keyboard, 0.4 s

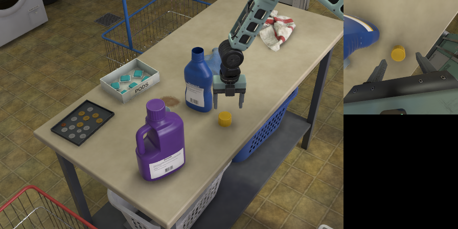R 145 1007 1117, -1 100 0, 100 1 -2, 79. Camera 1092, -4 68 73, 100 6 0

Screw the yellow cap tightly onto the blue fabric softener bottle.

> a4 f11 s2
